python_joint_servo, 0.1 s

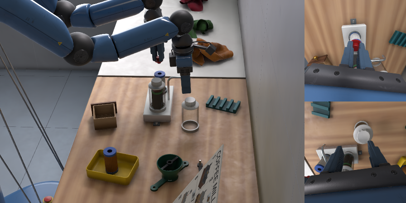R joints -10 37 64 0 -97 -161, 651 -115 964, 6 2 -100, -16 -99 -3, 58. L joints -15 27 81 -1 -104 -103, 590 79 966, 6 0 -100, 88 -46 6, 14. Torso joints 768. Base. Camera 386 -1449 1831, 9 82 -57, 99 -14 -4
right.servo_j([-0.173, 0.639, 1.124, 0.006, -1.697, -2.810])
right.gripper.move(0.058)
left.servo_j([-0.270, 0.477, 1.407, -0.021, -1.822, -1.790])
left.gripper.move(0.014)
torso.move(0.768)
base.move(0.000, 0.000, 0.000)

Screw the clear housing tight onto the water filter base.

right.servo_j([-0.136, 0.702, 1.014, 0.001, -1.709, -2.803])
left.servo_j([-0.298, 0.528, 1.314, -0.002, -1.837, -1.799])
left.gripper.move(0.000)
